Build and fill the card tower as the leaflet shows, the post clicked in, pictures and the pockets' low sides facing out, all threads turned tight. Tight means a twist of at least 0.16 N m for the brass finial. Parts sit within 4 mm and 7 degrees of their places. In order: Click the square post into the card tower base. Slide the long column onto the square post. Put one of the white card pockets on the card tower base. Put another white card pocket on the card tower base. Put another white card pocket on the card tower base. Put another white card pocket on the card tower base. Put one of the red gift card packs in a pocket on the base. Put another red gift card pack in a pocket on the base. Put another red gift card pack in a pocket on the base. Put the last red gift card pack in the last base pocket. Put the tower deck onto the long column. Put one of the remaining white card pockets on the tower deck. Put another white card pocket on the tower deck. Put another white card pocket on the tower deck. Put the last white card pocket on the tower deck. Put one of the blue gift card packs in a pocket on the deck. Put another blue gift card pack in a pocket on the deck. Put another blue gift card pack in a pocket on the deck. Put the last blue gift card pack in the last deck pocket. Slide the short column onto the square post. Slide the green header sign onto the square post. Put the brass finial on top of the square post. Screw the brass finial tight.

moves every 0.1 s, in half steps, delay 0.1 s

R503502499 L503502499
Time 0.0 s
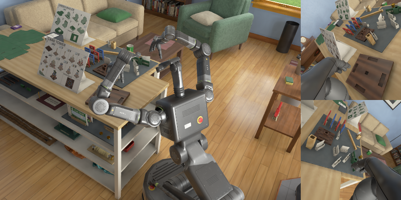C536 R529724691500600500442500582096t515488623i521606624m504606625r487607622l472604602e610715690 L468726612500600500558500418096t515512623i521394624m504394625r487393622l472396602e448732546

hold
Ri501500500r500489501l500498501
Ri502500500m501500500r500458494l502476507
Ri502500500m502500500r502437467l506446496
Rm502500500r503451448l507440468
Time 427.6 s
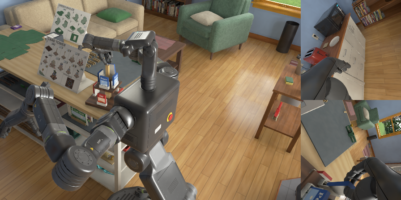C536 R449730654540589478538506592007t515533624i525555626m506556625r490543555l478542551e495682616 L392688446500600500600500495096t515512623i521394624m504394625r487393622l472396602e458653378

R500514500
R499510502
R495508502502500501500
R496504500505500503500
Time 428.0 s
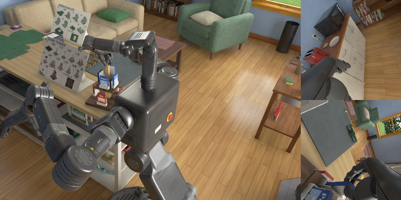C536 R449732654540589478538506592007t515533624i525555626m506556625r490543555l478542551e495683616 L392688446500600500600500495096t515512623i521394624m504394625r487393622l472396602e458653378

R501506494509498504500
R506508492510498507500e528492515
R509510491510500507500e526490514
R508510493510500507500e521488512
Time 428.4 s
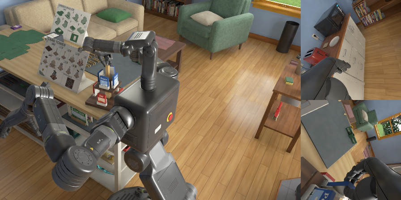C536 R449733653538591483537502593007t515533624i525555626m506556625r490543555l478542551e497683617 L392688446500600500600500495096t515512623i521394624m504394625r487393622l472396602e458653378

R507510494507500503500
R506512496505500503500
R505514498
R503514499e502492501
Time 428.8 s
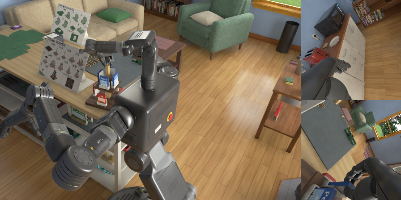C536 R450735652535593488537498593007t515533624i525555626m506556625r490543555l478542551e501682619 L392688446500600500600500495096t515512623i521394624m504394625r487393622l472396602e458653378

R498512499
R498510499
hold
hold
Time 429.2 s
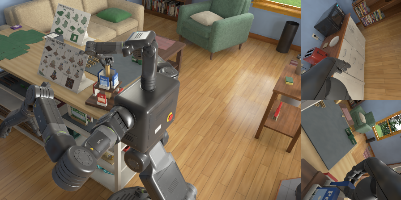C536 R450737652535593488537498593007t515533624i525555626m506556625r490543555l478542551e501682619 L392688446500600500600500495096t515512623i521394624m504394625r487393622l472396602e458653378

hold
R500502500502500501500t502509498i499496499m500496498
Rt500503499i500499499m500499499
Rt500499500i500501500m500501500
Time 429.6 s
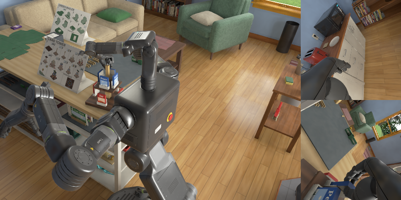C536 R450737651535593489537497593008t515533625i525556626m507556625r490543555l478542551e501682619 L392688446500600500600500495096t515512623i521394624m504394625r487393622l472396602e458653378

Rt500498500i500501500m500501500
Rt500498500i500502500m500502500
Rt500498500i500503500m500502500
Rt500495500i500508500m500507500r500499502l500499501
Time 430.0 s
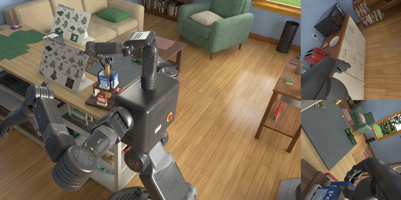C536 R450737652535593489537497593012t515531625i525558626m507558626r490543555l478542551e501682619 L392688446500600500600500495096t515512623i521394624m504394625r487393622l472396602e458653378

Rt500497500i499507500r500499504l501498503
Rt500499500r500498507l501498506
Rt500501500l500500504
R499498502r500500502l500500502
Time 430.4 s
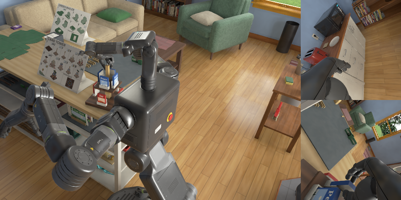C536 R450737652535593489537497593022t515528625i524565626m507565626r490541561l479540556e501682619 L392688446500600500600500495096t515512623i521394624m504394625r487393622l472396602e458653378

R494484504r500500502l500500502
R489464506r500500502
R485442504e485456489 Le500500500
R489432504t500498500i499502500m500502500r500500502l500500501e488440488
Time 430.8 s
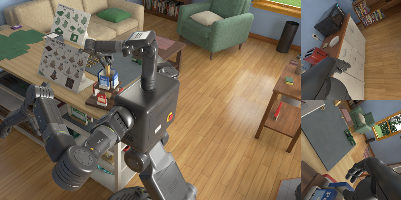C536 R448733652535593489537497593022t515528625i524565626m507565626r490541564l478540558e500681618 L392688446500600500600500495096t515512623i521394624m504394625r487393622l472396602e458653378

R493436501t500493500i499507500m500508500e491438487
R497454501t500488500i500512500m500513500l501500501e493458490
R499478502e496478494
hold
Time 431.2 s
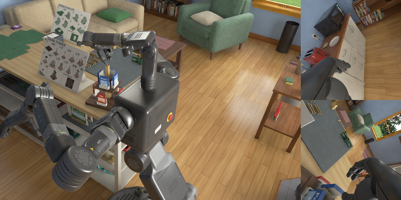C536 R447721652535593489537497593040t515520625i524574626m507575626r490541565l479540559e498670616 L392688446500600500600500495096t515512623i521394624m504394625r487393622l472396602e458653378

R502502501
Rl500499501
hold
B499498500
